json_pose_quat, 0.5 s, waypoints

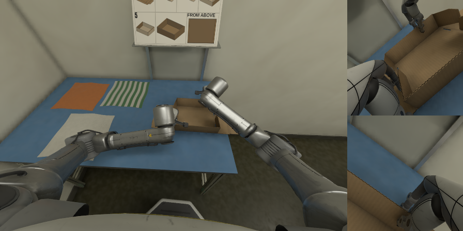R 736 -133 848, 4 0 -100, 100 0 4, 0, tips 17 41 134, 24 54 135, 2 54 135, -11 55 131. L 540 43 840, 0 0 -100, -99 11 0, 29, tips 15 -19 122, 16 -82 123, 7 -47 81, -11 -43 71. Base. Head 5 50. Camera 131 7 1413, 64 6 -77, 9 -100 0
{"right": {"position": [0.736, -0.133, 0.848], "rotation": [0.013, 0.707, 0.707, 0.014], "gripper": 0.000, "thumb": [0.017, 0.041, 0.134], "index": [0.024, 0.054, 0.135], "middle": [0.002, 0.054, 0.135], "ring": [-0.011, 0.055, 0.131]}, "left": {"position": [0.540, 0.043, 0.840], "rotation": [0.000, 0.668, -0.744, -0.001], "gripper": 0.029, "thumb": [0.015, -0.019, 0.122], "index": [0.016, -0.082, 0.123], "middle": [0.007, -0.047, 0.081], "ring": [-0.011, -0.043, 0.071]}, "base": [0.000, 0.000, 0.000], "head": [0.086, 0.871]}

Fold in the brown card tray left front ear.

{"right": {"position": [0.735, -0.134, 0.843], "rotation": [0.012, 0.709, 0.705, 0.012], "thumb": [0.014, 0.073, 0.119], "index": [0.020, 0.036, 0.126], "middle": [0.005, 0.043, 0.129], "ring": [-0.011, 0.049, 0.128]}, "left": {"position": [0.539, 0.027, 0.839], "gripper": 0.008, "thumb": [0.017, -0.035, 0.122], "index": [0.018, -0.070, 0.124], "middle": [0.007, -0.047, 0.080]}}
